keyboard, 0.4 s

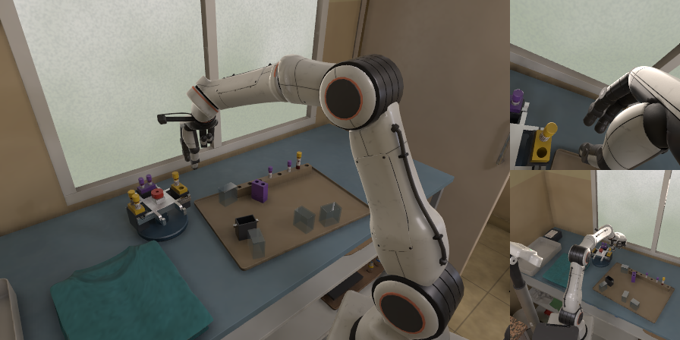R -192 516 908, -5 100 4, -34 -5 94, 26, tips 21 43 176, 34 90 178, 9 90 177, -14 57 94, -30 55 84. Base. Camera 709, 1 52 85, 100 -1 0

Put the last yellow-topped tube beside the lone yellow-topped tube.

> d84 f3 w47 e15 l1
